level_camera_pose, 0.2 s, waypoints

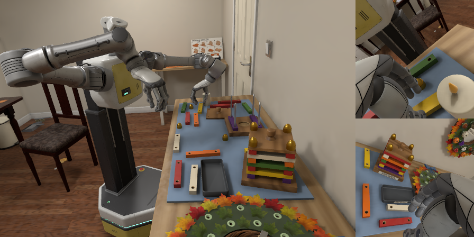R -100 298 779, 0 100 0, 78 0 -62, 30, tips 15 27 134, 25 74 136, 7 73 136, -11 75 132. L 97 500 1315, 0 100 0, 99 0 -15, 30, tips 15 -28 134, 25 -74 135, 6 -74 136, -11 -75 131. Base. Camera 558, -3 42 91, 100 8 0
R475574445500600500578500438030t500500500i500500500m500500500r500500500 L524625579500600500599500485030t500500500i500500500m500500500r500500500 B500500500

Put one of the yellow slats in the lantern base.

Rt501500500i500499500 L524631579500600500599500485030i500500501
